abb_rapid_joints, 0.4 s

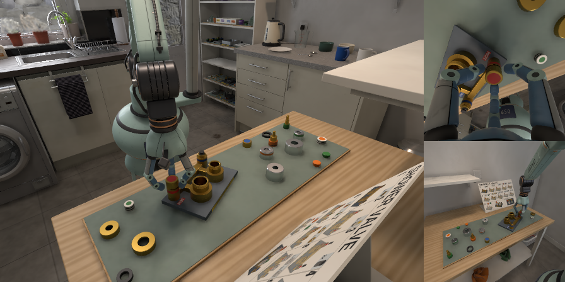R joints 10 20 109 2 43 129, 437 -83 79, 0 0 -100, -77 -63 0, 40, tips 0 -28 146, 24 14 146, -25 14 146. Torso joints 261. Base. Camera 901 -203 469, -77 39 -51, 46 89 -2
MoveAbsJ [10.5,19.7,108.8,2.1,43.1,128.8], vmax, fine, tool0;
g_MoveTo 40.3;
Set_thumb [0.0,-28.1,146.4];
Set_index [24.1,14.1,146.4];
Set_middle [-24.6,14.2,146.1];
Set_torso [261.0];
Set_base [0.0,0.0,0.0];

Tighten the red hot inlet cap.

MoveAbsJ [10.5,19.6,108.8,2.3,43.1,73.4], vmax, fine, tool0;
g_MoveTo 40.8;
Set_thumb [0.0,-28.0,146.4];
Set_index [24.0,14.1,145.8];
Set_middle [-24.7,14.3,146.0];
Set_base [0.1,0.0,0.0];
